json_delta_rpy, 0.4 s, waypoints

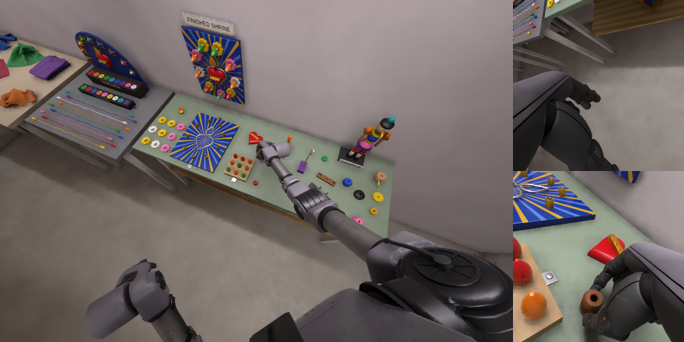R 635 -271 25, 5 30 -95, 96 -27 -4, 13, tips 15 27 124, 22 65 126, 5 43 74, -11 40 66, -27 38 60. L 276 329 225, -34 28 -90, -93 1 36, 96, tips 15 12 123, 26 -105 124, 5 -106 125, -16 -106 122, -40 -102 103. Base. Head -28 66. Camera 213 -28 887, 36 -19 -91, -47 -88 0

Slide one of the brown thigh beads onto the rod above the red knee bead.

{"right": {"position": {"x": 0.1, "y": 0.0, "z": 0.6}, "grip": 0.00, "thumb": {"thumb_x": 1.3, "thumb_y": 12.6, "thumb_z": -3.3}, "index": {"index_x": -1.1, "index_y": -13.2, "index_z": -4.3}, "middle": {"middle_x": 0.0, "middle_y": 0.0, "middle_z": -3.0}, "ring": {"ring_x": 0.0, "ring_y": 0.0, "ring_z": -3.0}, "little": {"little_x": 0.0, "little_y": 0.0, "little_z": -3.0}}, "left": {"thumb": {"thumb_x": 0.0, "thumb_y": -0.1, "thumb_z": 0.0}}, "base": {"forward": 0.2, "left": 0.1, "turn_left": 0.0}}
